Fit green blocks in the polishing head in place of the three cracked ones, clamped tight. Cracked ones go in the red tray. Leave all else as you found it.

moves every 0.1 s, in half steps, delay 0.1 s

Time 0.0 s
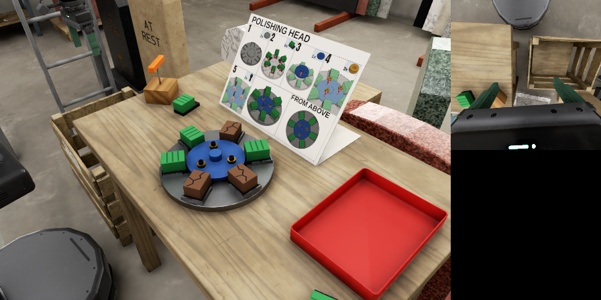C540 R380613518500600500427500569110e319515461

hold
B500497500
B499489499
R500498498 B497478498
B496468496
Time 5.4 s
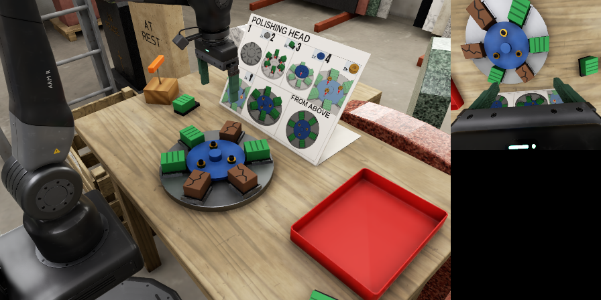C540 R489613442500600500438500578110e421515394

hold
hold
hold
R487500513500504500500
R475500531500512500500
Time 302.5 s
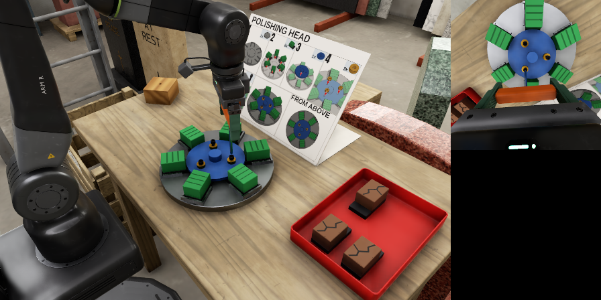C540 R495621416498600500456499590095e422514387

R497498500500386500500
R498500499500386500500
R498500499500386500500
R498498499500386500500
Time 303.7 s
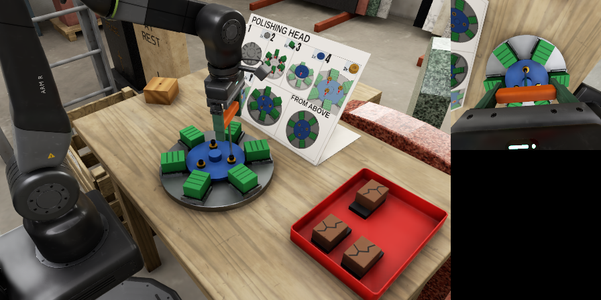C540 R495621415501600498469499405095e422514387

R498512499
R498510499
R498504499500500500500
hold
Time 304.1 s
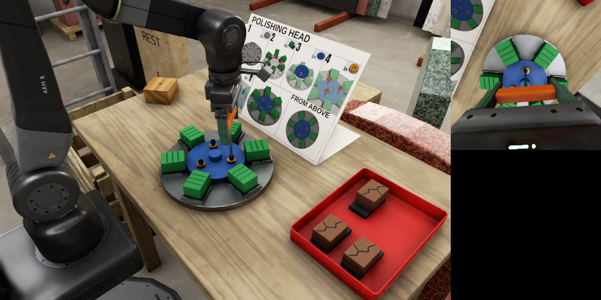C540 R495624416501600499480499402095e423514387

hold
R497500500500550500500
R497500500500598500500
R499500502500616500500
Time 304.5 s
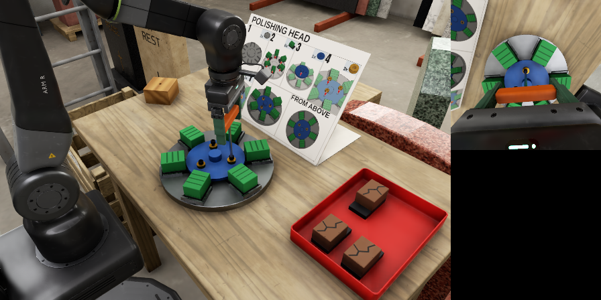C540 R495624416501600498456499410095e423514387

R499500502500616500500
R500500500500616500500
R500500500500618500500
R500500500500618500500
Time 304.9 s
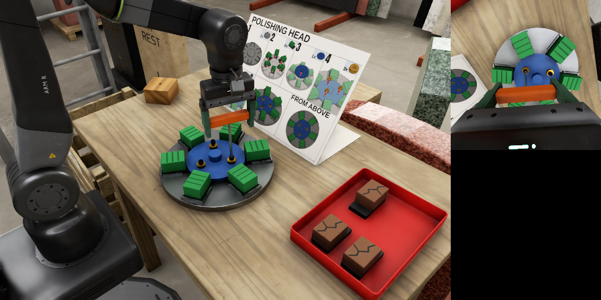C540 R495624416499600498401499487095e424515388

R500500500501618498500
R500500500501618498500
R500500500501616498500
R500500500500616500500
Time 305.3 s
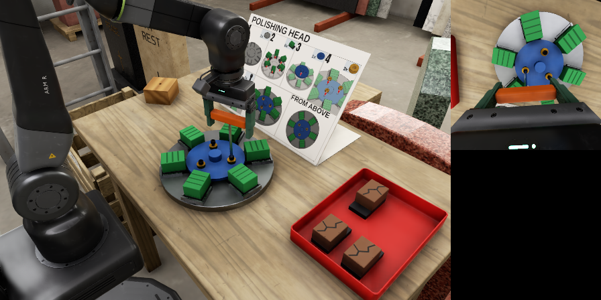C540 R495624416498600499420499561095e424515388

R500500500500618500500
R500500500501618498500
R500500500501618498500
R500500500500618500500
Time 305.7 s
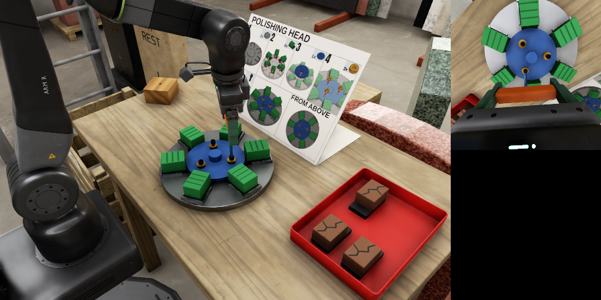C540 R495624416498600501496499600095e424515388

R500500500500616500500
R498500499501616498500
R498500499500618497500
R500500500500618500500
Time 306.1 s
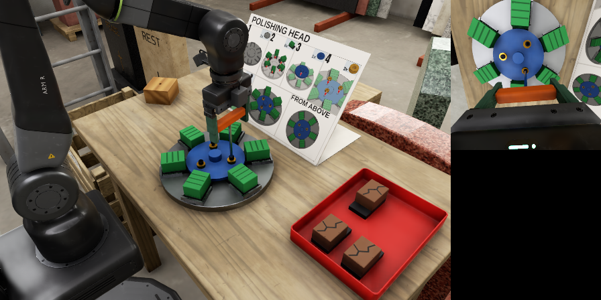C540 R495624416500600502582499557095e423514387

R500500500500616500500
R498500499500618500500
R498500499500618500500
R498500499500618500500
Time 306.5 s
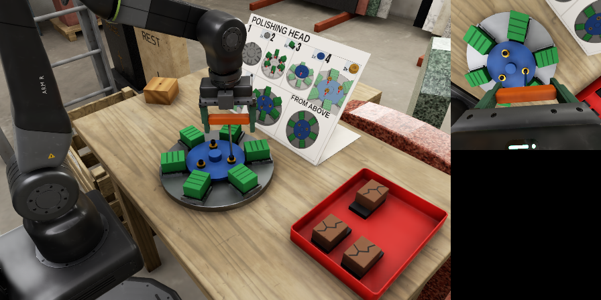C540 R495624416501600501596499473095e422514387

R498500499500608500500
R498492499500568500500
R498484499500518500500
R498482499500456500500
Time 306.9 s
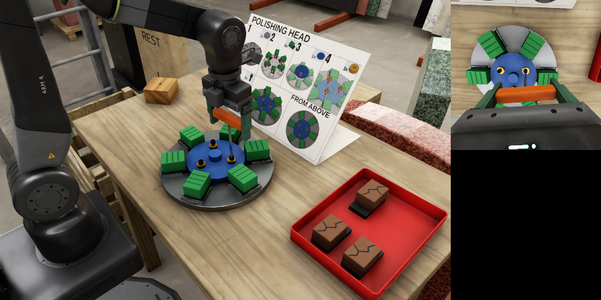C540 R495623416502600500570499429095e422514387

R500486500500408500500
R500492500500390500500
R500496500500388500500
R499498502501386498500
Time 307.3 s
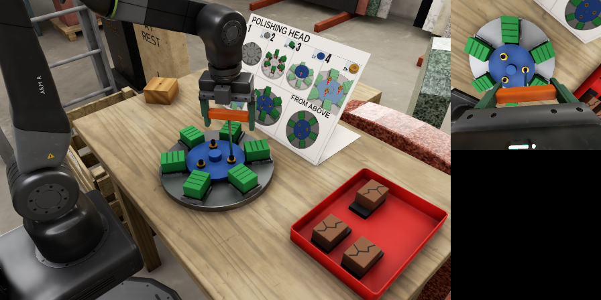C540 R495621415501600501599499487095e421514386

R497500500500386500500
R498500499500386500500
R500500500500386500500
R500498500500386500500
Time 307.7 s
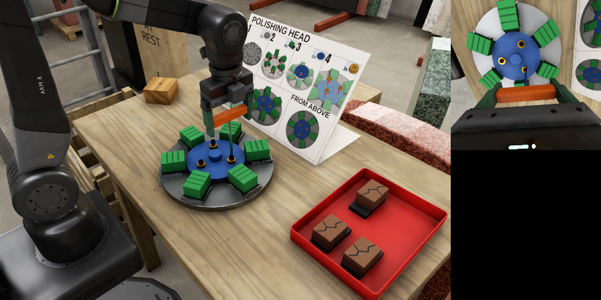C540 R495621416500600502567499574095e422514386

R497498500500386500500
R498498499500386500500
R498498499500386500500
R498500499500386500500
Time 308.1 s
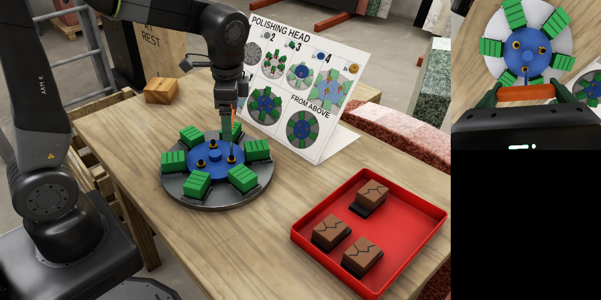C540 R495621416499600501498499600095e422514387

R497500500500386500500
R497498500500386500500
R500498500500386500500
R500498500500386500500
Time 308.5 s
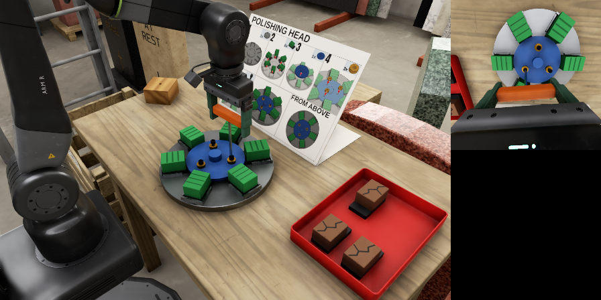C540 R495621416498600500423499564095e423514387

R498500499500386500500
R498500499500386500500
R498498499500386500500
R498498499500386500500
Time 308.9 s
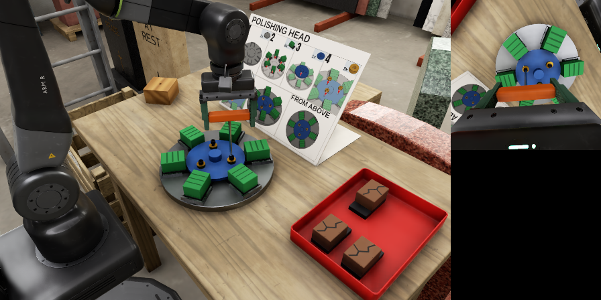C540 R495621416499600498401498483095e423514387

R498498499501386498500
R498500499501386498500
R498502499500390500500
R498506499500418500500
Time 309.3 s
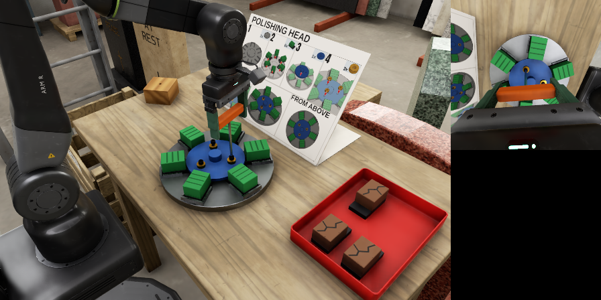C540 R495621416501600498448499414095e422514387

R498508499500450500500
R498510499500476500500
R498514499
hold
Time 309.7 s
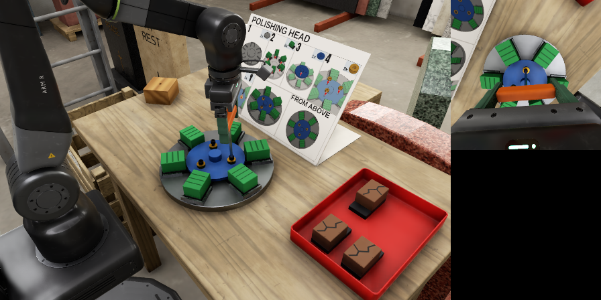C540 R495623416501600499480499402095e422514387

hold
R498504499500550500500
R500502497500598500500
R498500499500616500500
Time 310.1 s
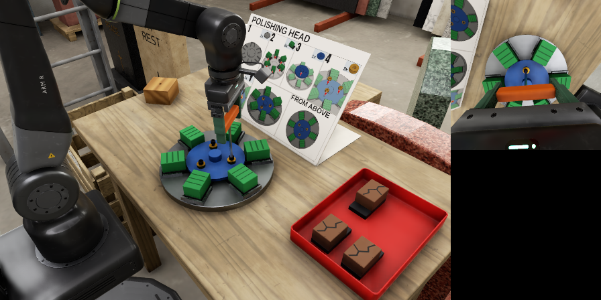C540 R495623416501600499456499410095e422514387

R498500499499618502500
R498500499499618502500
R498500499500618500500
R498500499500618500500
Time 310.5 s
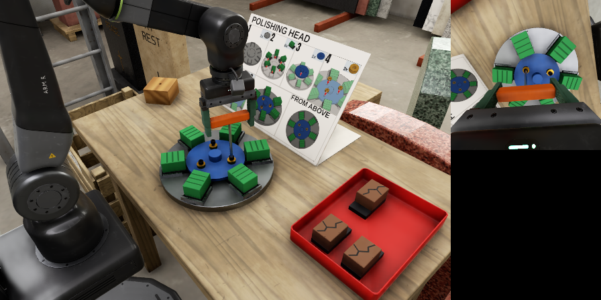C540 R495623416499600499403499476095e423515388

R498500499500618500500
R497500500500618500500
R497500500500616500500
R497500500500616500500
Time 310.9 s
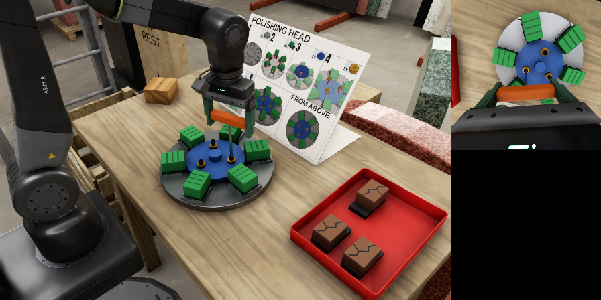C540 R495623416499600499420500561095e423515387

R499500502502618501500
R499500502502618501500
R499500502502618501500
R499500502501616498500
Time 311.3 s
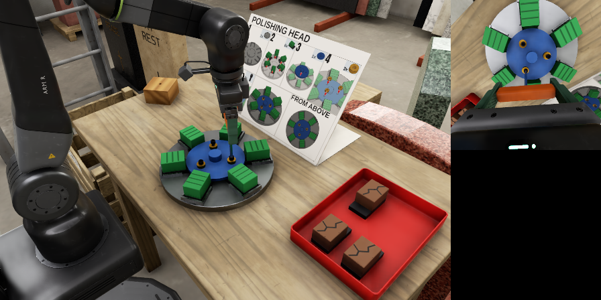C540 R495623416499600500496499600095e423514387

R499500502501616498500
R500500500503618500500
R500500500503618500500
R500500500500618500500
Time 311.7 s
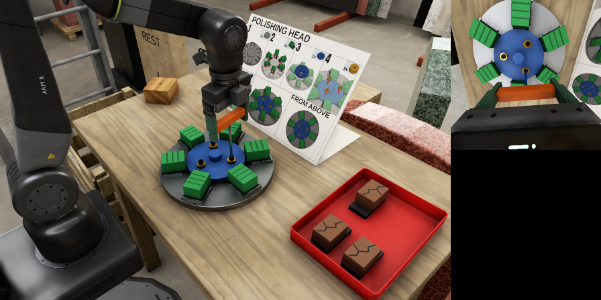C540 R495623416500600502582499557095e423514387

R500500500500616500500
R500500500501616498500
R500500500501618498500
R500500500500618500500
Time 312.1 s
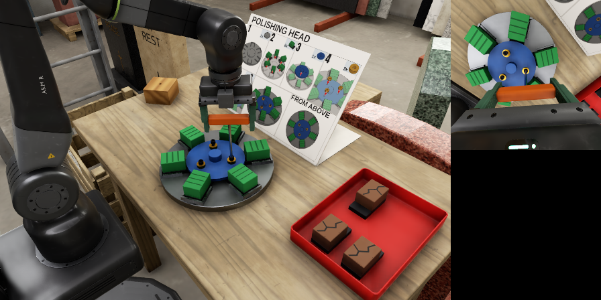C540 R495623416501600501596499474095e422514387

R500500500500608500500
R500498500500560497500
R500496500500512497500
R500490500500496500500
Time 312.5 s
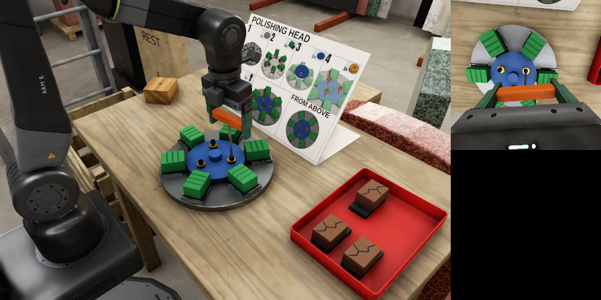C540 R495623416501600500574499433095e422514387

R499482502500488500500
R491472508501450498500
R482464519501410498500
R472474532500390500500
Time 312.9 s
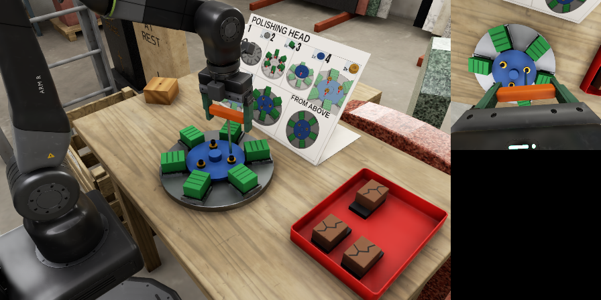C540 R494618418502600501593499464095e419513385

R464492543500388500500
R460500547500388500500
R461500546500386500500
R469504536502386501500
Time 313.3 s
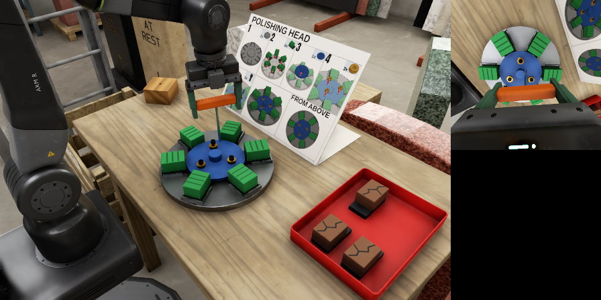C540 R487617426501600501593498537095e416513386

R479508524500388503500
R488506511500388500500
R496500505500388500500
R498498499500388500500
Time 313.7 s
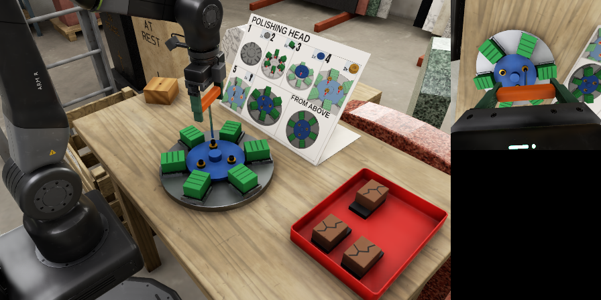C540 R483618431499600502533499594095e416513387

R500498497500388500500
R500498497500386500500
R500498497500386500500
R500500497500388500500
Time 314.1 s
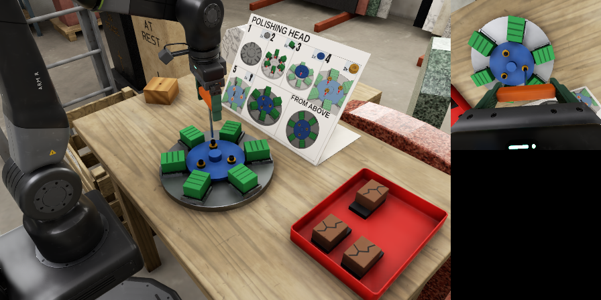C540 R483618431498600500451499587095e416513387

R498500499500388500500
R498498499500386500500
R500498500500386500500
R500498500500388500500
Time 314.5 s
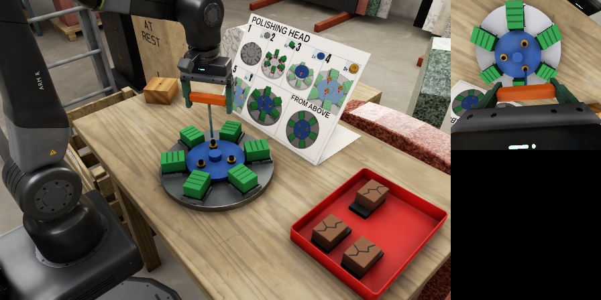C540 R483618431498600499401499510095e416513388

R500500500500388500500
R500500497501386498500
R500500497501386498500
R498498499500388500500
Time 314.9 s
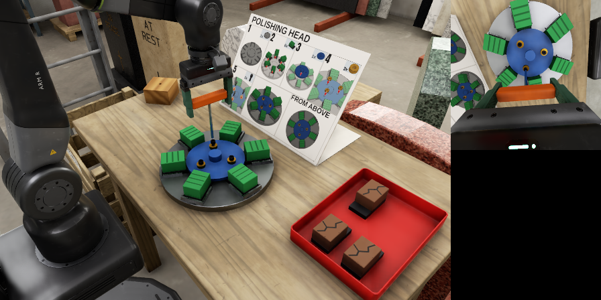C540 R483618431500600498427499432095e416513388

R500498500500388500500
R500498500500386500500
R500498500500386500500
R500502500500388500500
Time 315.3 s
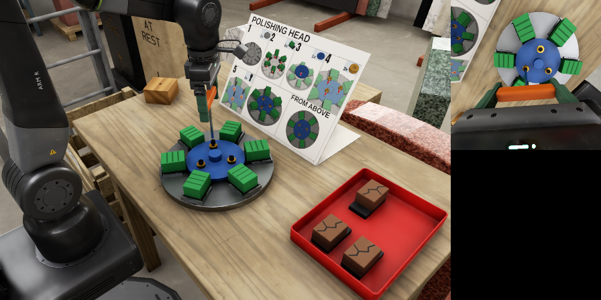C540 R483618431501600499493499400095e416513388

R500506500500396500500
R498512499500434500500
R498516499500476500500
R498510499
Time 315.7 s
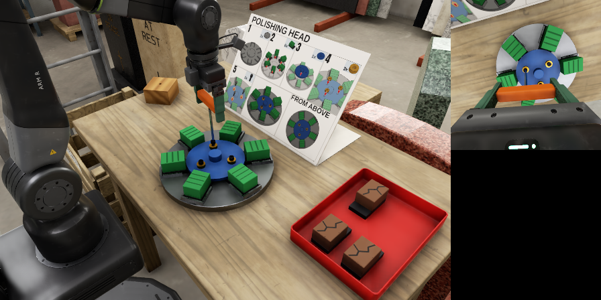C540 R483620431502600499551499414095e416513388

hold
hold
R498504499500528500500
R498504499500556500500
R500504500500572500500
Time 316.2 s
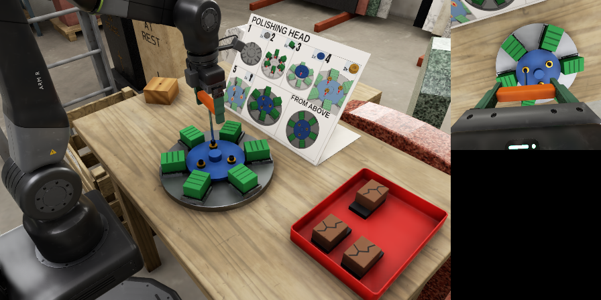C540 R483620431502600499539499408095e416513388

R500504500500578500500
R498504499500580500500
R498504499501582498500
R498504499501582498500
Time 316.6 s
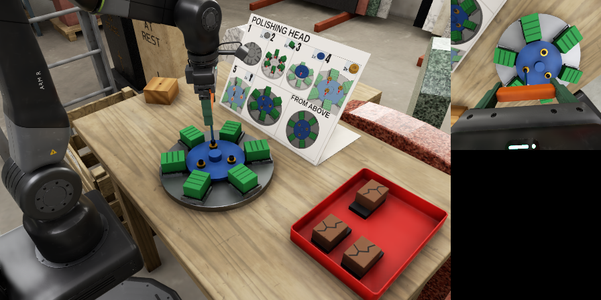C540 R483620431501600498491498400095e417514389

R500504500500584500500
R500506500502592501500
R500506500500602500500
R498508499500610500500
